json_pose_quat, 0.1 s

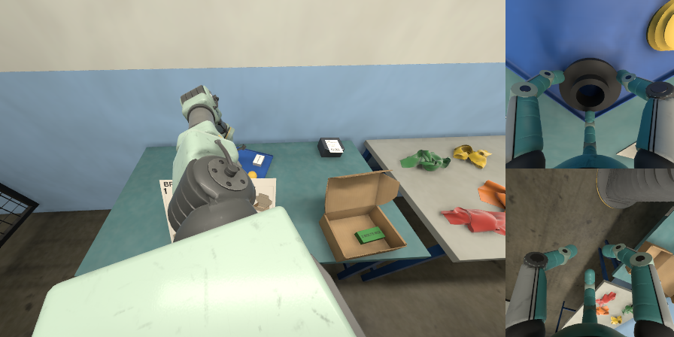R 337 -290 444, 0 0 -100, 34 94 0, 44, tips 0 -30 147, 26 15 147, -26 15 147. L 162 722 30, 0 0 -100, 63 -78 0, 83, tips 0 51 146, 42 -24 146, -42 -24 146. Base. Head 69 48. Camera 52 76 743, 23 62 -74, 94 -35 0
{"right": {"position": [0.337, -0.290, 0.444], "rotation": [0.002, -0.174, -0.985, 0.001], "gripper": 0.044, "thumb": [0.000, -0.030, 0.147], "index": [0.026, 0.015, 0.147], "middle": [-0.026, 0.015, 0.147]}, "left": {"position": [0.162, 0.722, 0.030], "rotation": [0.001, 0.943, 0.332, 0.000], "gripper": 0.083, "thumb": [0.000, 0.051, 0.146], "index": [0.042, -0.024, 0.146], "middle": [-0.042, -0.024, 0.146]}, "base": [0.000, 0.000, 0.000], "head": [1.209, 0.838]}

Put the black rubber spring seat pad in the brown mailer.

{"right": {"rotation": [0.001, -0.174, -0.985, 0.000], "gripper": 0.045, "thumb": [0.000, -0.031, 0.147]}, "left": {"position": [0.170, 0.714, 0.092], "rotation": [0.002, 0.946, 0.324, 0.000], "gripper": 0.068, "thumb": [0.000, 0.034, 0.144], "index": [0.019, -0.011, 0.141], "middle": [-0.018, -0.012, 0.141]}}
